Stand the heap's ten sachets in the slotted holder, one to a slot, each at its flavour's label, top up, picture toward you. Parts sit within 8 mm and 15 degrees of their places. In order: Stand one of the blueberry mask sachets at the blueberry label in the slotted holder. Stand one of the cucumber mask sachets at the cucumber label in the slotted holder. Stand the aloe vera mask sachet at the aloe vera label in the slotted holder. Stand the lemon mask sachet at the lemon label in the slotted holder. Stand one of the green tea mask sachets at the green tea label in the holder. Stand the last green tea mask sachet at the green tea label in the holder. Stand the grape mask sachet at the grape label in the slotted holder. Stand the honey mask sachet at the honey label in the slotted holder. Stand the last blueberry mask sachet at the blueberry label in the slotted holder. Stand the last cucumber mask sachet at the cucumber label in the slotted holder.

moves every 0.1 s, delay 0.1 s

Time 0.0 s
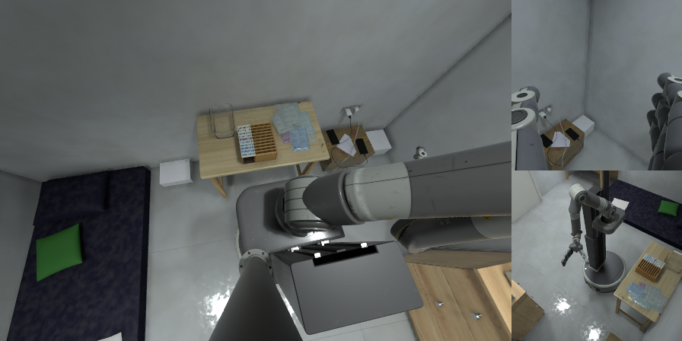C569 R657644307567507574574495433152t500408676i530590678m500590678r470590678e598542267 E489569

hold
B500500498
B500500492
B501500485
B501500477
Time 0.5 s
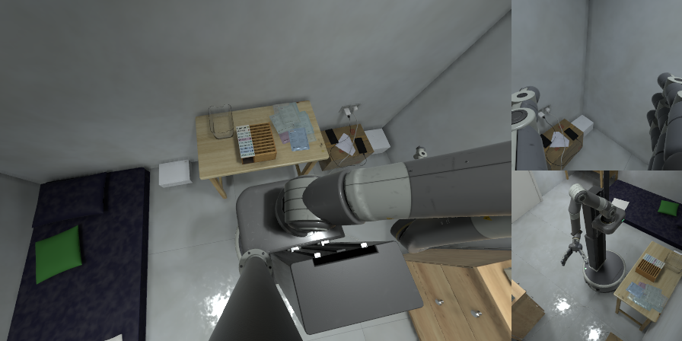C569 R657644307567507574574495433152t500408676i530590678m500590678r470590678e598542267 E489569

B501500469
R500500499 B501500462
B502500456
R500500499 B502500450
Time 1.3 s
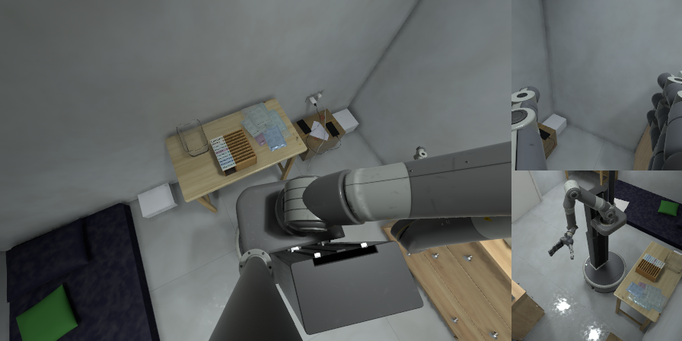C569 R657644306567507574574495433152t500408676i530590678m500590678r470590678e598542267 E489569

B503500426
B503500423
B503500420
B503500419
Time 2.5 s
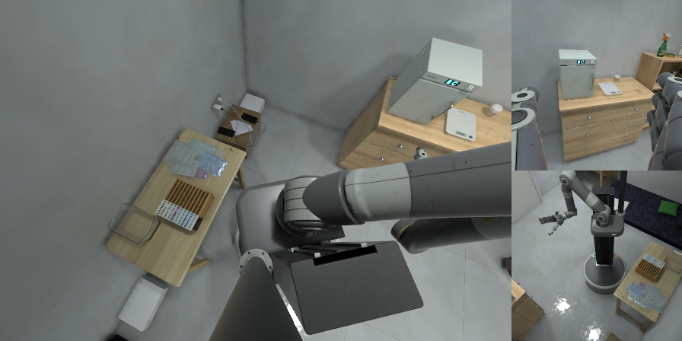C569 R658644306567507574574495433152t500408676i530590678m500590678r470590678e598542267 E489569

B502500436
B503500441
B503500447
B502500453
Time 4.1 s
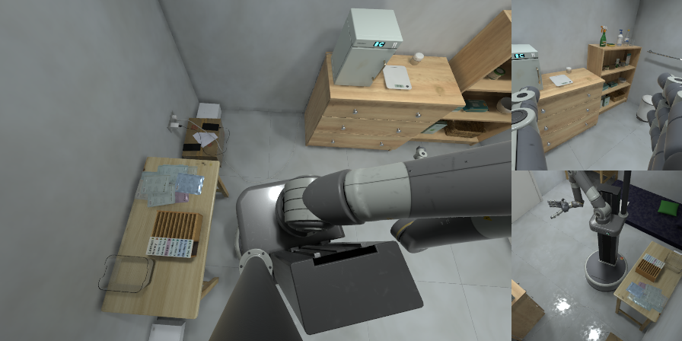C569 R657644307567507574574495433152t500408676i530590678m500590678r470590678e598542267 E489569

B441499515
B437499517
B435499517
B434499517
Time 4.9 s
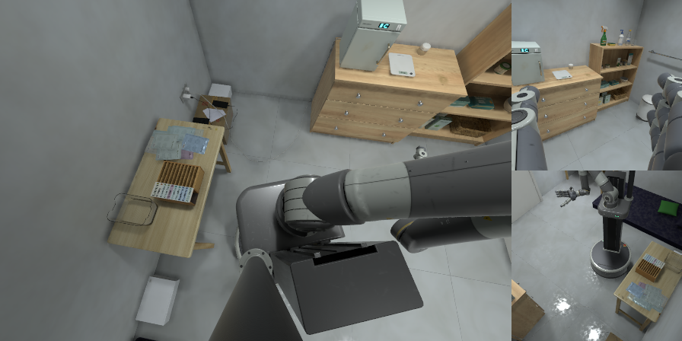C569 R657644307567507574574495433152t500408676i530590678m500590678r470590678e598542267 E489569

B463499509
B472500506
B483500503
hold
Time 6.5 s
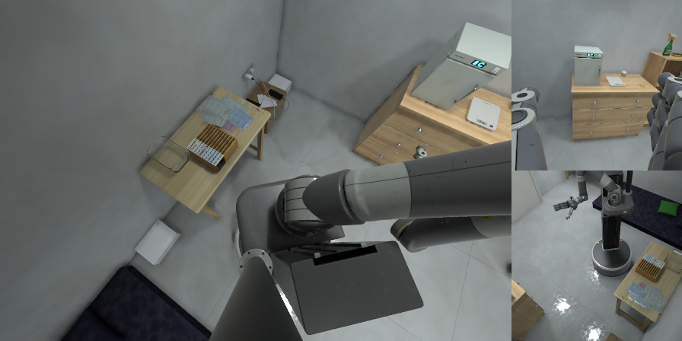C569 R657644307567507574574495433152t500408676i530590678m500590678r470590678e598542267 E489569

R499500500 B517501578
B517501577
B516501574
B515501569
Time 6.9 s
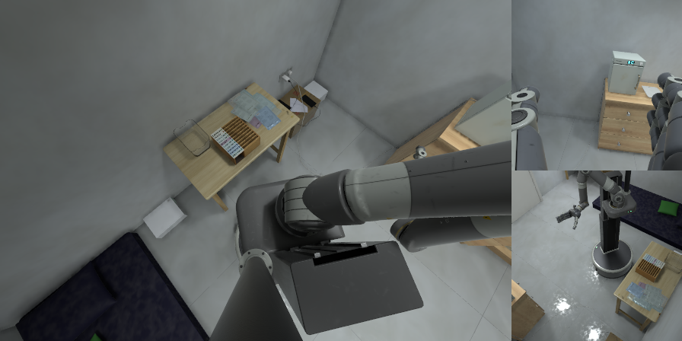C569 R657644307567507574574495433152t500408676i530590678m500590678r470590678e598542267 E489569

B514501563
B512501556
B510501548
B509500539
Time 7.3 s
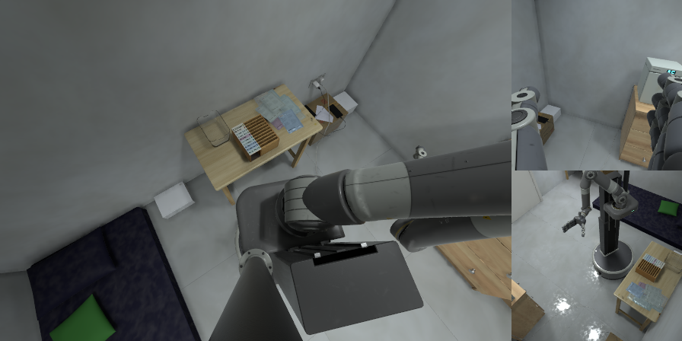C569 R657644307567507574574495433152t500408676i530590678m500590678r470590678e598542267 E489569

R500500499 B507500530
R500500499 B504500520
B502500509
R501500498
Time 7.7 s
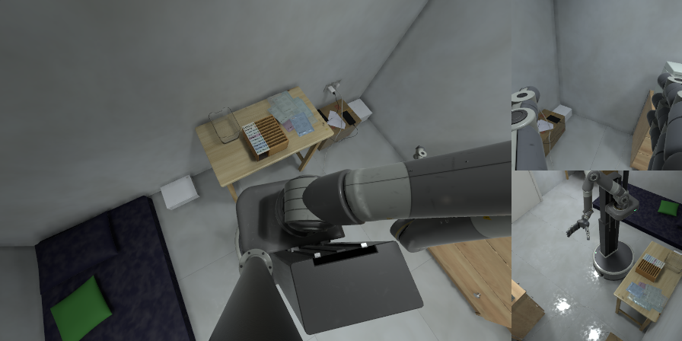C569 R657644307567507574574495433152t500408676i530590678m500590678r470590678e598542267 E489569

hold
R500500500
hold
hold
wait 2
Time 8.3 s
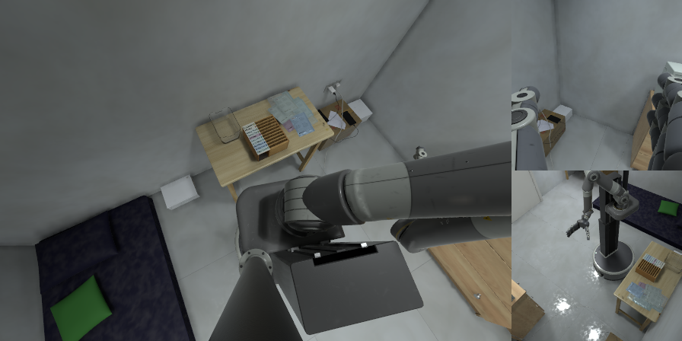C569 R657644307567507574574495433152t500408676i530590678m500590678r470590678e598542267 E489569

E488491
E465472
E442453
E434447
E449458
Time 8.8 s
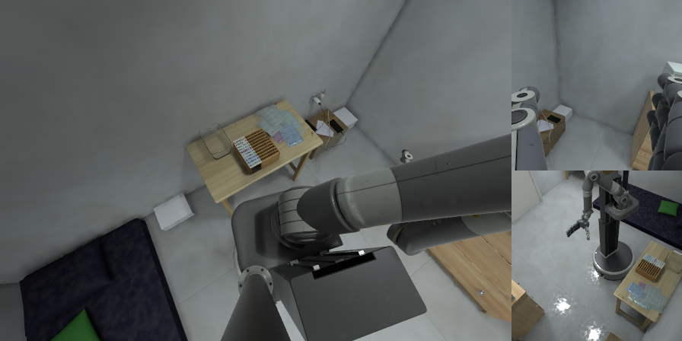C562 R644646328555507583584495446152t500408676i530590678m500590678r470590678e592544280 E480561

hold
hold
hold
hold
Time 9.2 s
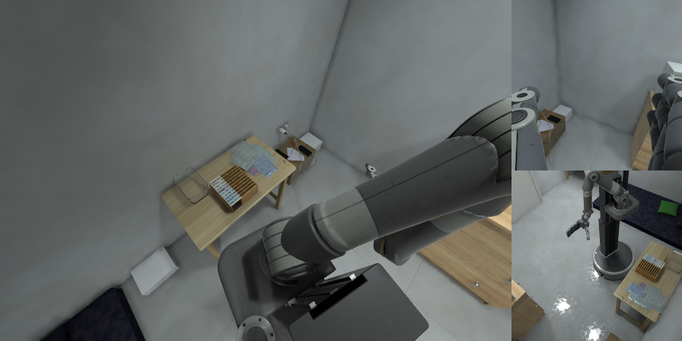C555 R630648345543507590590495458152t500408676i530590678m500590678r470590678e584546290 E472555

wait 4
R500501501
R501502503499500500500
R502503506498499499500
R503503508497499499500
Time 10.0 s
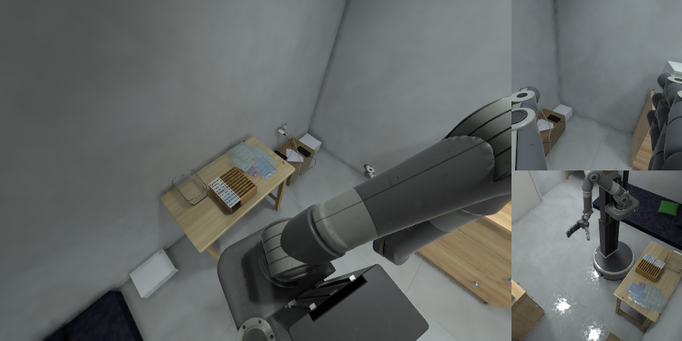C555 R630649347542508590591494458152t500408676i530590678m500590678r470590678e584547291 E472555

R503504510496499499500
R503505512495499498500e497499505
R503507515495499498500e497499506
R504508516494499498500e496499509
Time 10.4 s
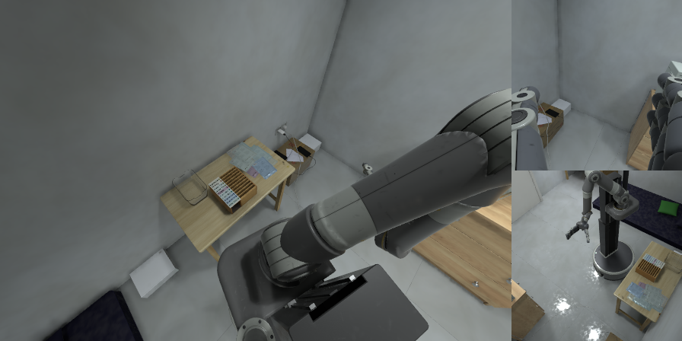C555 R631652352541513590591489460152t500408676i530590678m500590678r470590678e583546294 E472555

R504508519493498497500e495499511
R503509521492497497500e494498512
R503510522492497497500e493498513
R503509525491497496500e492498514
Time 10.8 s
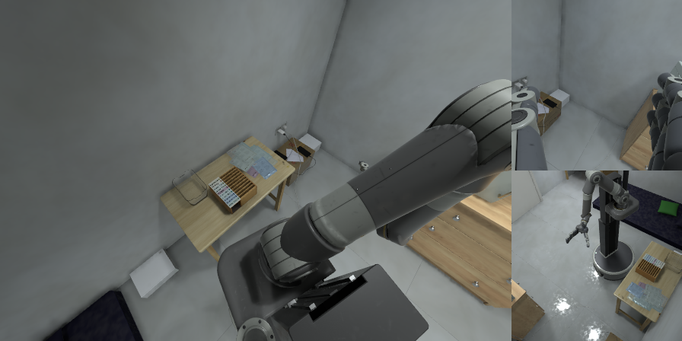C555 R633656361538521590592480466152t500408676i530590678m500590678r470590678e581546299 E472555

R501510527490497496500e491498514
R500511529489497496500e490498515
R499511530489496495500e489498516
R497510532488495494500e488498516
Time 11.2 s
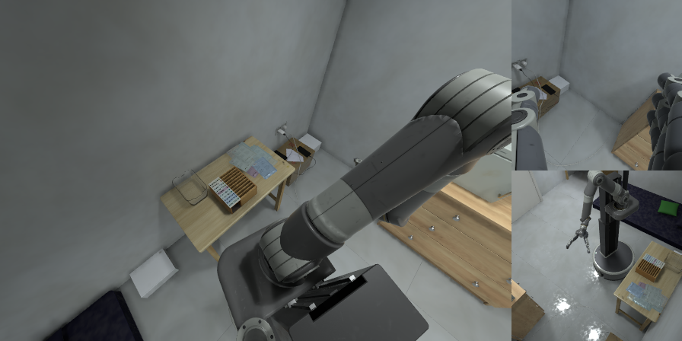C555 R633661374534532588592469475152t500408676i530590678m500590678r470590678e578546306 E472555

R496510533488495494500e487498516
R494510534488495494500e487498517
R492509535487494493500e486498517
R491508535487494492500e484498517
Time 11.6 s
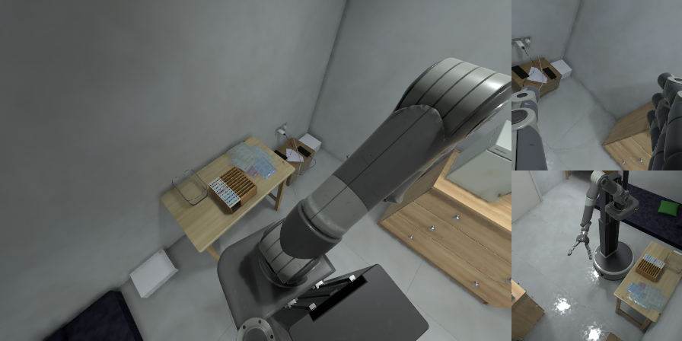C555 R630666389530544584590456490152t500408676i530590678m500590678r470590678e572546313 E472555

R489508535486495492500e483498517
R488508535486495492500e483499517
R488508534486495491500e484500517
R487508533486496491500e484501518
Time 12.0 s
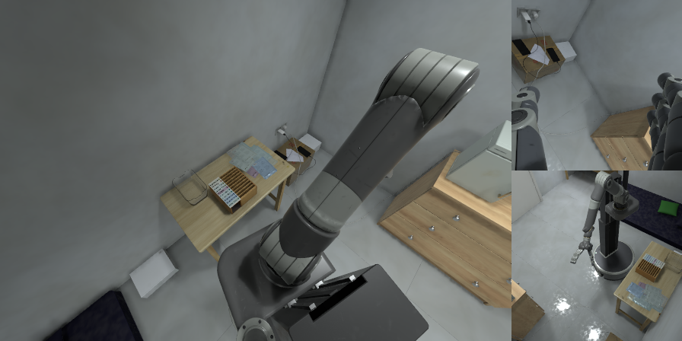C555 R625670404530556577583445508152t500408676i530590678m500590678r470590678e566546320 E472555

R486509531486497492500e483502518
R484511528486498494500e483504519
R482513524487499495500e484505519
R481515520487500497500e486506518
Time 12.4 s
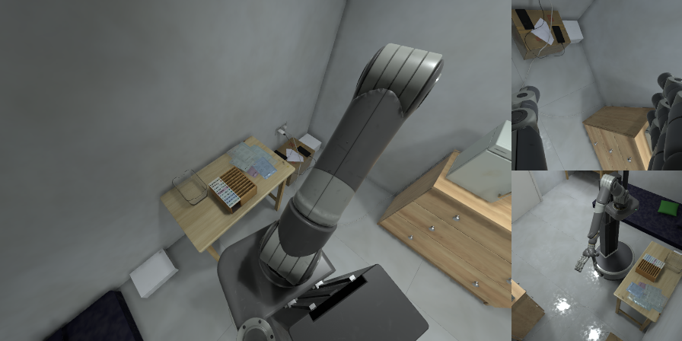C555 R619676416533568565576440523152t500408676i530590678m500590678r470590678e559547328 E472555

R478518517488500500500e487507517
R473519515489500502500e488508517
R469520513489499503500e488508517
R465520512490498505500e488508516
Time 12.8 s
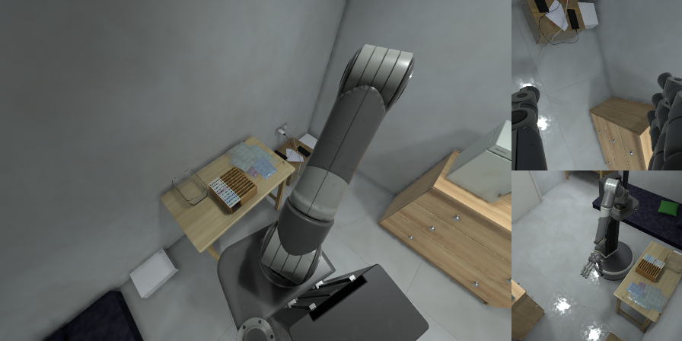C555 R607685423531579553577447534152t500408676i530590678m500590678r470590678e554551336 E472555

R461520511491497507500
R457518513492496509500
R453517514493495510500e489509514
R449515514494494511500e486509514
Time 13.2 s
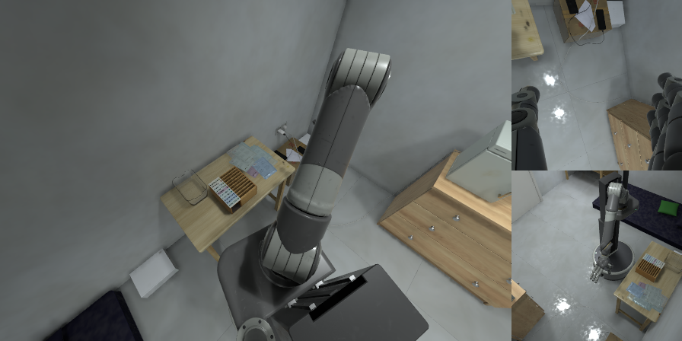C555 R589693428519588544581461544152t500408676i530590678m500590678r470590678e550555342 E472555

R440514517495493513500e487509514
R441510518497492512500e488509512
R445506517499492512500e490508510
R445504516500492513500e491508509
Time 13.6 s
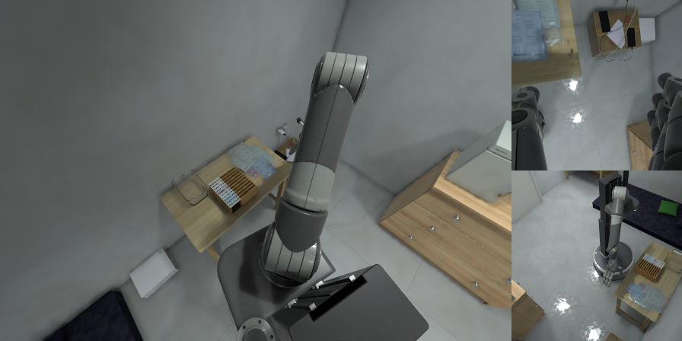C555 R562698435497592540581479555152t500408676i530590678m500590678r470590678e543558347 E472555

R445501517501492512500e492507509
R446499518502492512500e493507508
R448496517504492512500e493507507
R452494516504493511500e493506506
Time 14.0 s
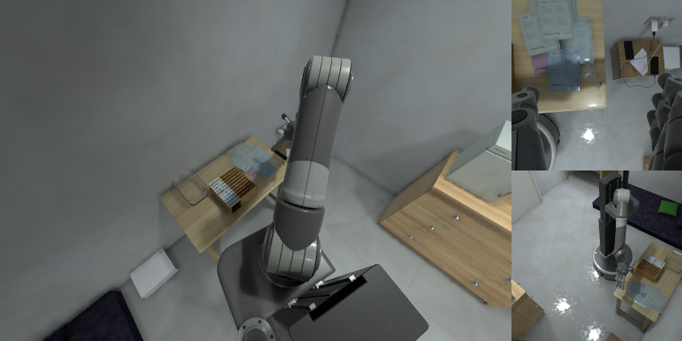C555 R537697442476588540576491564152t500408676i530590678m500590678r470590678e538562351 E472555

R456492515505493511500e494506506
R458491515505494510500e494506506
R462491514505495509500e494506505
R466491513505495508500e495505504
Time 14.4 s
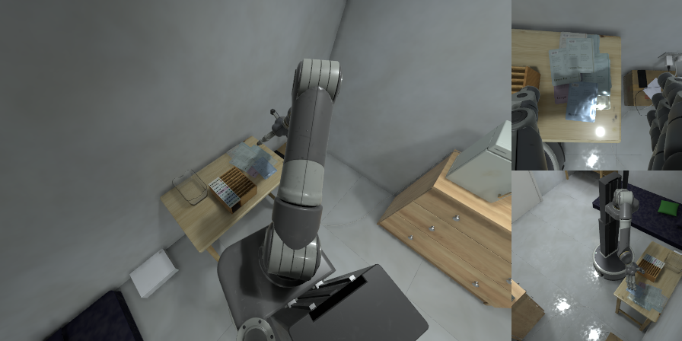C555 R518693449460581543571498570152t500408676i530590678m500590678r470590678e535564354 E472555

R471491511505496508500e496505504
R475491510505497507500e496504503
R479492508505497505500e497503503
R482493507504498505500e497503502
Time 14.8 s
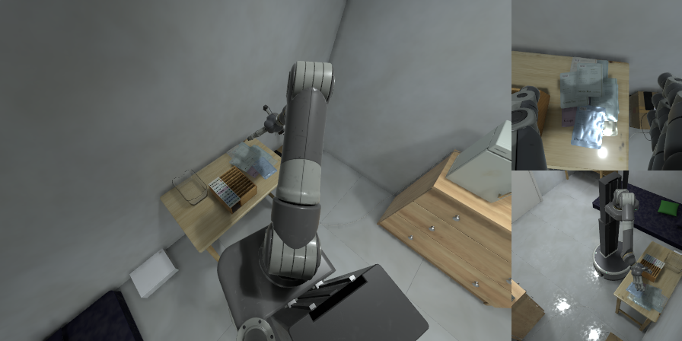C555 R506690453450573546567499574152t500408676i530590678m500590678r470590678e532566355 E472555

R486494505503499504500
R490496503502499503500
R495497502
R498499501
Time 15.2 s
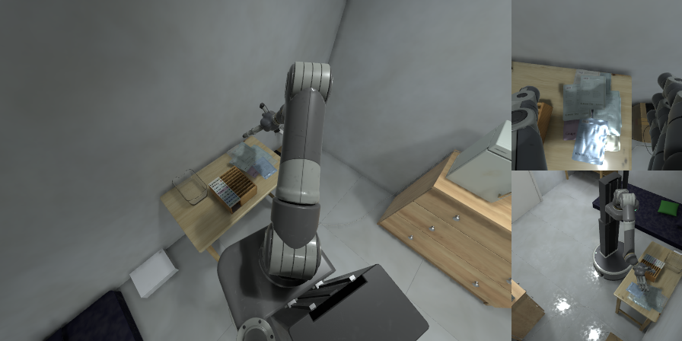C555 R501687455446570547566500575152t500408676i530590678m500590678r470590678e532566356 E472555

hold
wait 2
R500501500
R500505500e498505501
R500511500e498511501
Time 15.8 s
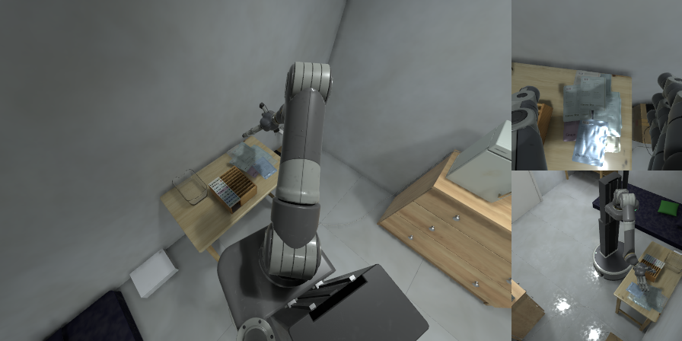C555 R501687455446569547566500575152t500408676i530590678m500590678r470590678e531567356 E472555

R500517500e500517500
R500522500e501522501
R500526500e501525502
R500525500e501524502
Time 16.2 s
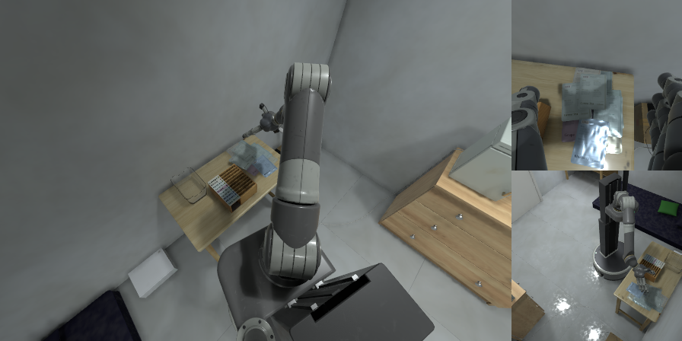C555 R501689455446570547566500575152t500408676i530590678m500590678r470590678e531569357 E472555

R500520500e500520500
R500518500e500519499
R500520500e500521500
R500521500e500521500
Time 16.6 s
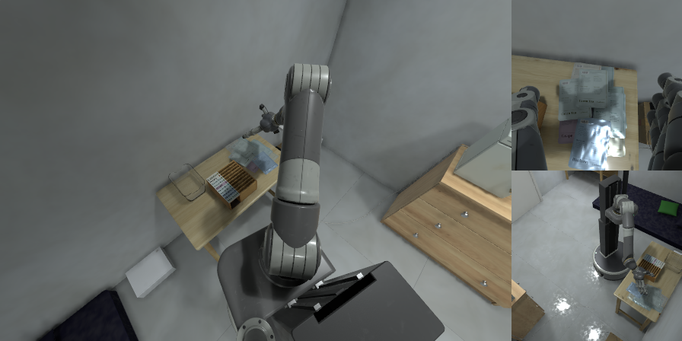C555 R501689455446570547566500575152t500408676i530590678m500590678r470590678e532569357 E472555

R500521500e500521500
R500521500e500521500
R500520500e500520500
R500518500e500519500
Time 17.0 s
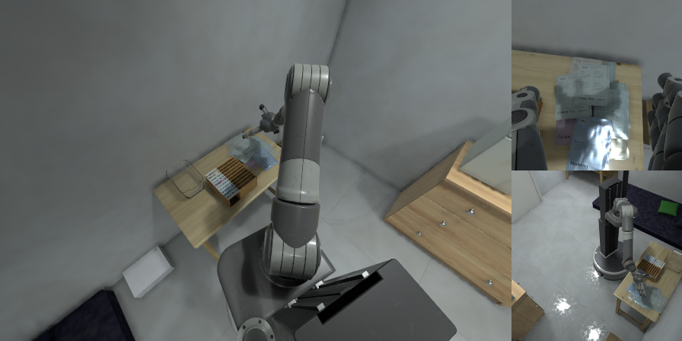C555 R501689455446570547566500575152t500408676i530590678m500590678r470590678e532569357 E472555

R500518500e500519500
R500516499e499517499
R500510500e499512497
Re499505498
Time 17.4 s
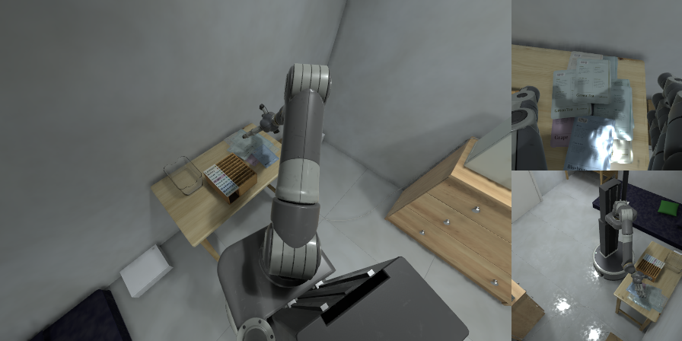C555 R501688455446570547566500575152t500408676i530590678m500590678r470590678e531568356 E472555

hold
hold
hold
hold
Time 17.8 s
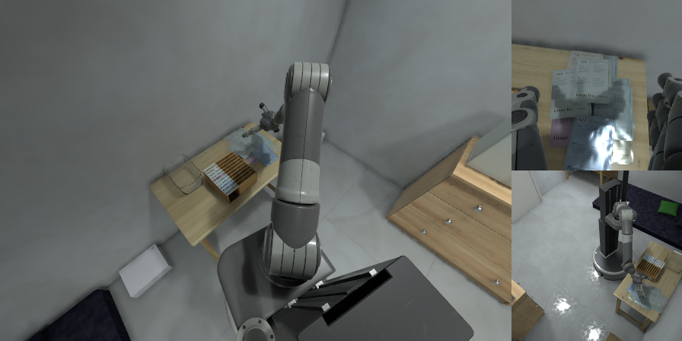C555 R501687455446570547566500575152t500408676i530590678m500590678r470590678e531567356 E472555

R504505495500499500500t500506500i500494500m500494500r500494500
R507510491t500512500i500488500m500488500r500488500
R509513490501499501500i500489500m500489500r500489500
R508512491t500510499i500489499m500489499r500489499
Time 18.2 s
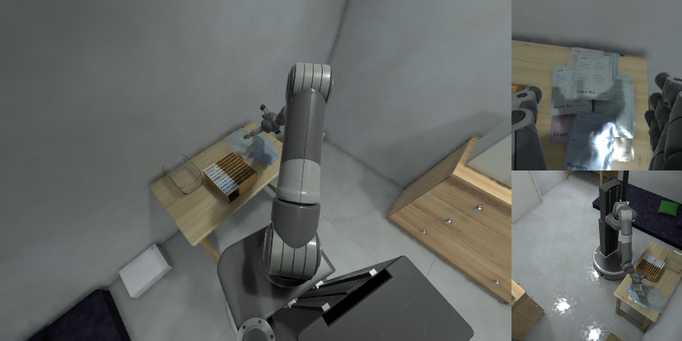C555 R503690453445569547565500576143t500416677i530581679m500581679r470581679e534568356 E472555

R509512491500499501500t500508499i500489499m500489499r500489499
R508511490500499501500t500507500i500489500m500489500r500489500
R509512490501499501500t500506500i500488500m500488500r500488500
R509512491t500507500i500487500m500487500r500487500
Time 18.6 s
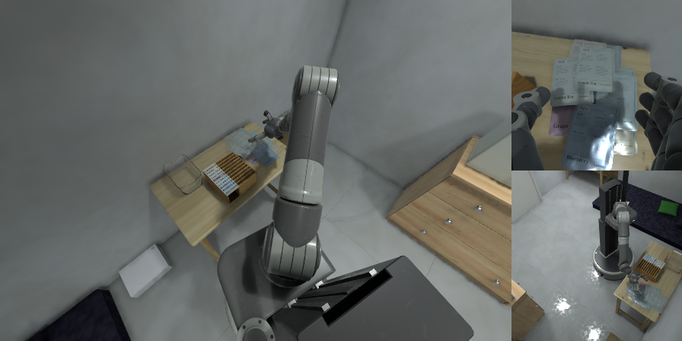C555 R507695449444568547564500577120t500425676i530569678m500569678r470569678e539570357 E472555

R508512491t500507500i500488500m500488500r500488500
R508511490500499501500t500508499i500488500m500488500r500488500
R509511490t500509499i500488500m500488500r500488500
R510512491501499501500t500510500i500488500m500488500r500488500
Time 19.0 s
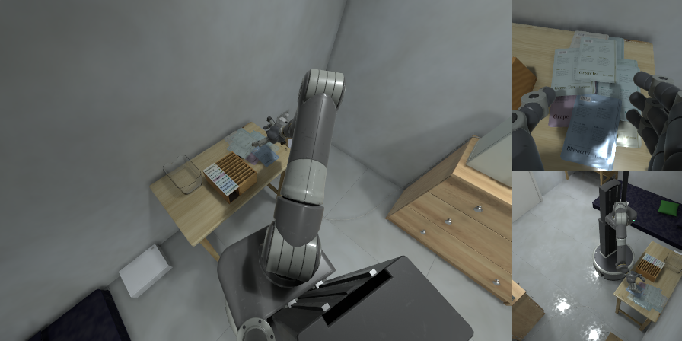C555 R511701445442567547563500578098t500433676i530554678m500554678r470554678e543573357 E472555

R508512491t500511500i500488500m500488500r500488500
R508512490500499500500t500511500i500488500m500488500r500488500
R508511490500499500500t500511500i500488500m500488500r500488500
R508512490500499501500t500510500i500488500m500488500r500488500
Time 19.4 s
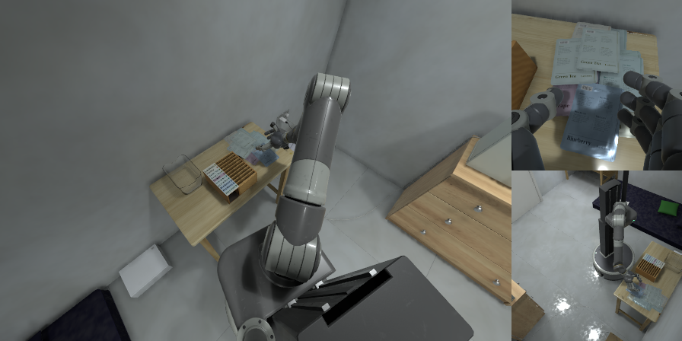C555 R515706441441567546562500579073t500444676i530540678m500540678r470540678e547576358 E472555

R509512491501499501500t500512500i500488500m500488500r500488500
R509512491t500512500i500495500m500495500r500495500
R508511490500499501500t500512500i500495500m500495500r500495500
R509511490500499501500t500512500i500497500m500497500r500497500
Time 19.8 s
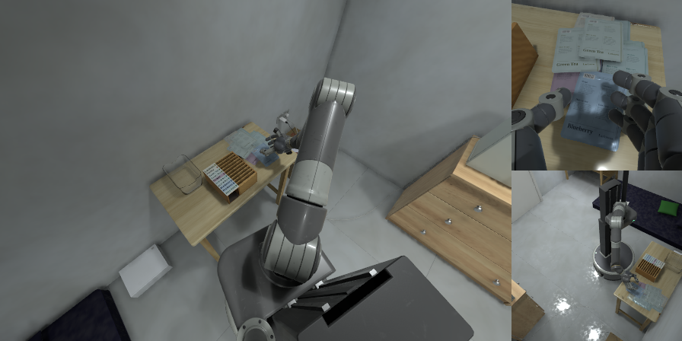C555 R518711436440565546561500579049t500456676i530529678m500529678r470529678e552579358 E472555

R509512491t500512500
R508512491501499500500t500504500i500499500m500499500r500499500
R507512493t500506498i500496499m500495499r500495499
R505513494500499501500t500503500i500499500m500499500r500499500
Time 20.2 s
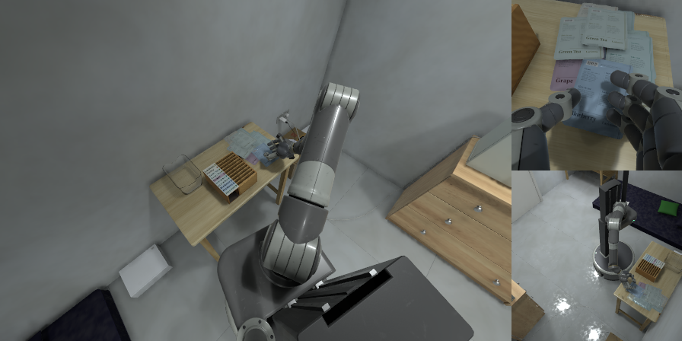C555 R522716433439565546560499580036t500467676i530526678m500526678r470526678e556583358 E472555

R503514496t500505499i500498500m500498500r500498500
R502513498t500511497i500495499m500496499r500496499
R501508499t500501500i500501500m500501500r500501500
Rt500505499i500498499m500498499r500498499
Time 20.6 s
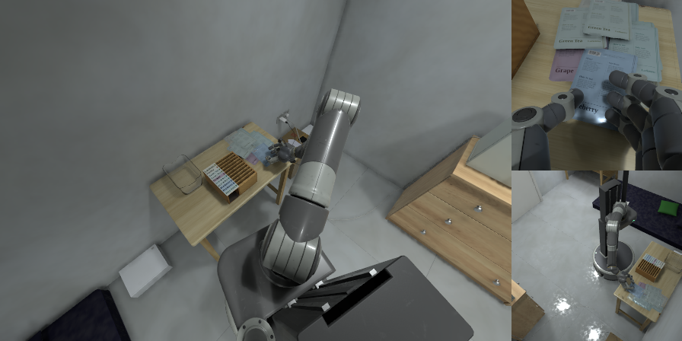C555 R523722431438564545559500581026t500473674i530523677m500523677r470523677e558588359 E472555

Rt500498502i500503501m500503501r500503501
hold
hold
R500501500
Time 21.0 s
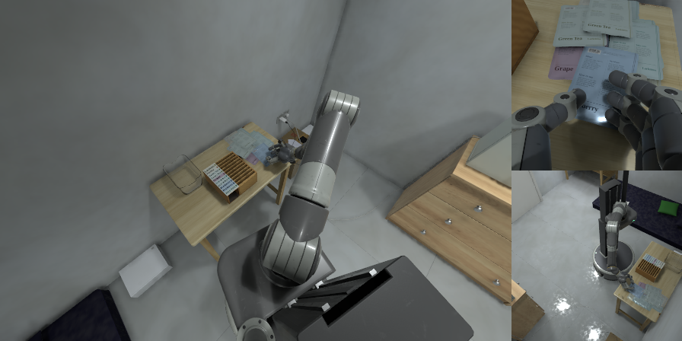C555 R523722431438564545559500581029t500473676i530525678m500525678r470525678e558588359 E472555

R500502500i500501500
R500503500
R499503500
R499503500
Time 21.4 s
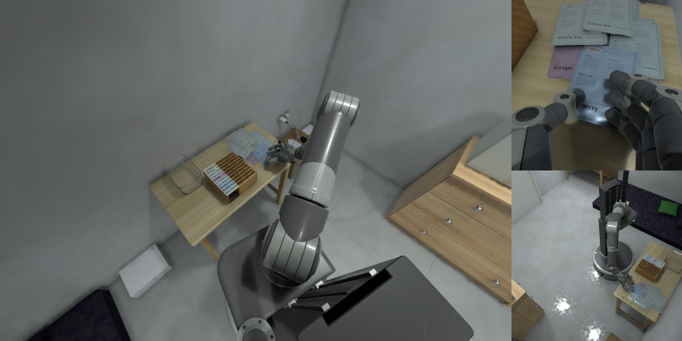C555 R523723431438564545559500581029t500472676i530525678m500525678r470525678e558589360 E472555

R500503500
R500503500
R500503500r500501500
R500504499
R500505499
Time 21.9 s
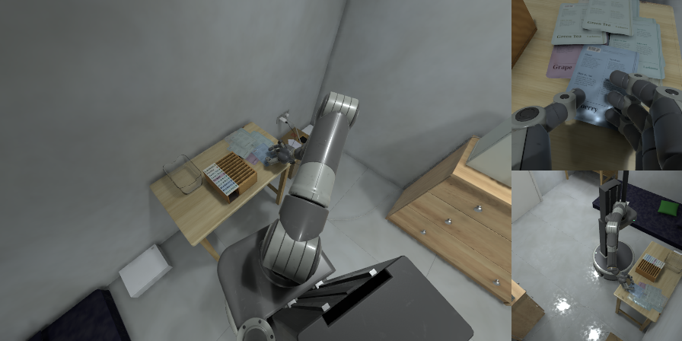C555 R523724432438564546559499581029t500472676i530526678m500525678r470524677e558590360 E472555

R500500500500500500500r500503501
R500500499
hold
Rr500502501
hold
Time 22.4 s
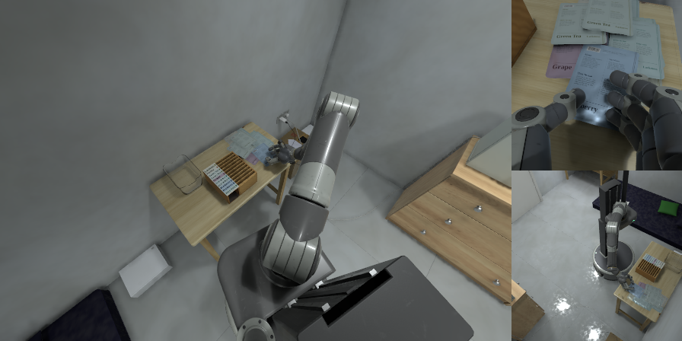C555 R523724431438564546559499581029t500472676i530526678m500525678r470526678e558589360 E472555

hold
R500500499499500500500
R499499499
R498500495
R496500490
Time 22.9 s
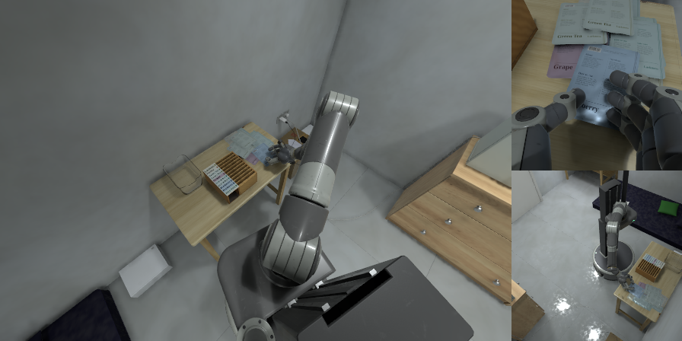C555 R523724430438564545559500581029t500472676i530526678m500525678r470527679e558589360 E472555

R494500483500499500500r500499500
R492500478500498500500
R491500476500498500500
R491500476500498500500r500498499
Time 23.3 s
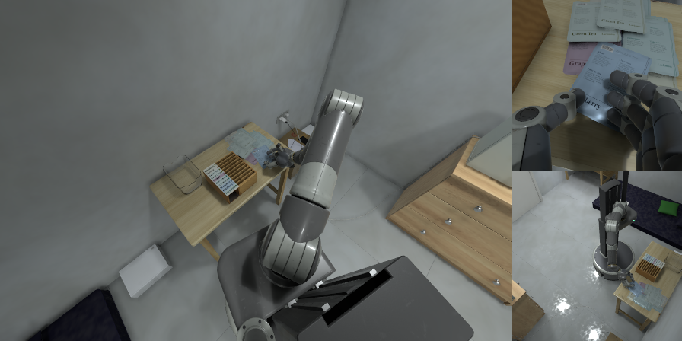C555 R520723422438564544558499582029t500472676i530526678m500525678r470527679e560586358 E472555

R493500480499498500500
R495499486499498500500
R496494494
R496489501
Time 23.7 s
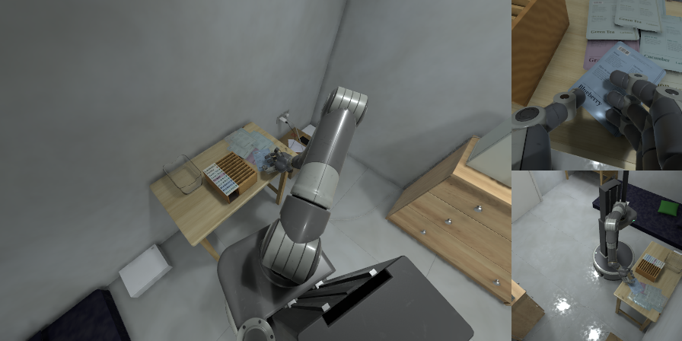C555 R517722415437565543556500583029t500472676i530526678m500525678r470525678e560583356 E472555

R491490512
R485493521
R481495527
R481495525
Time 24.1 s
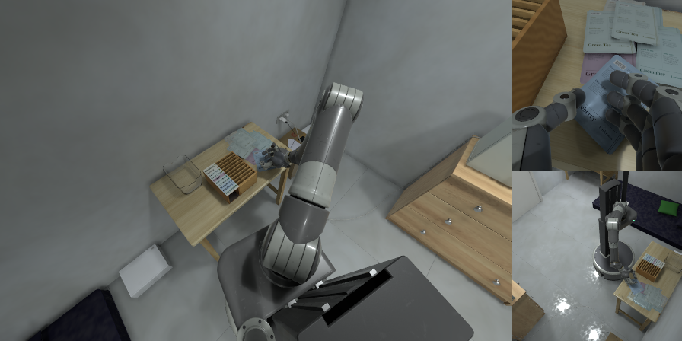C555 R511719423437565542556500583029t500472676i530526678m500525678r470525678e554582358 E472555

R488497515
hold
hold
R500499500
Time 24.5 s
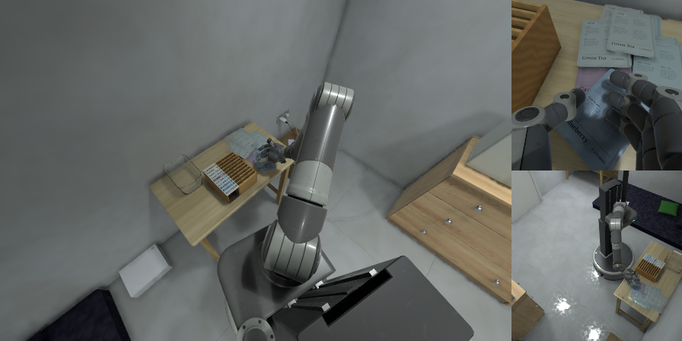C555 R508718427437565542556500583029t500472676i530526678m500525678r470525678e552582360 E472555

R500500502
R503501507
R505502513
R506502515501501501500
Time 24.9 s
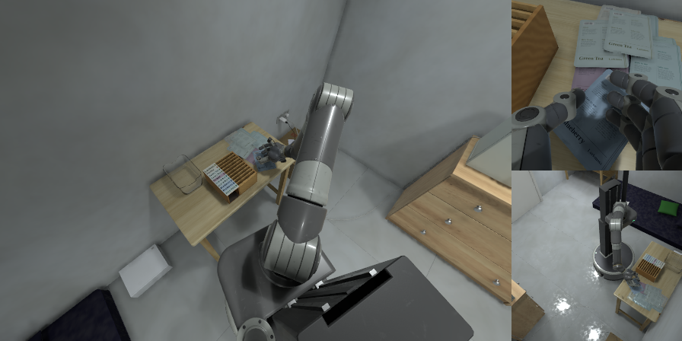C555 R509718430437565542556500583029t500472676i530526678m500525678r470525678e551584360 E472555

R506502516
R507502516
R506502516
R506502515500501500500
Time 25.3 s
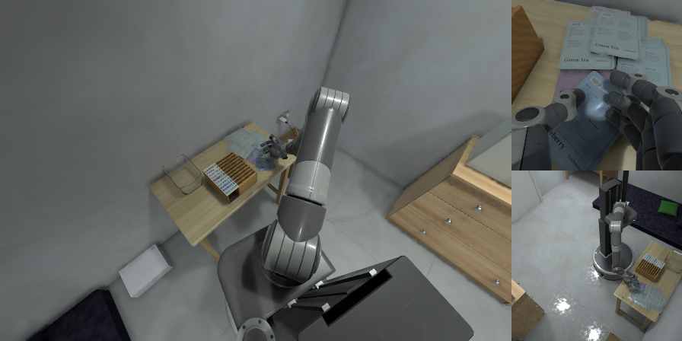C555 R512720437436564543556500583029t500472676i530526678m500525678r470525678e551588362 E472555

R506502515
R503504509
R500505503
R500503500
